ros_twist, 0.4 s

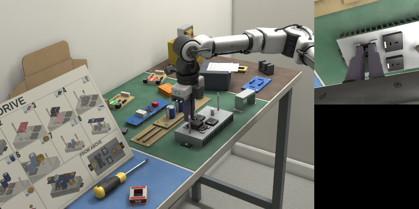R 651 231 64, 0 0 -100, 39 -92 0, 8. Base. Camera -306 831 697, 79 -41 -46, -49 -87 -7

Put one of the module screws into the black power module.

twist: {linear: {x: -0.001, y: -0.001, z: -0.021}, angular: {x: 0.00, y: 0.00, z: 0.00}}
gripper: {position: 0.000}
cmd_vel: {linear: {x: 0.000, y: 0.000}, angular: {z: 0.000}}
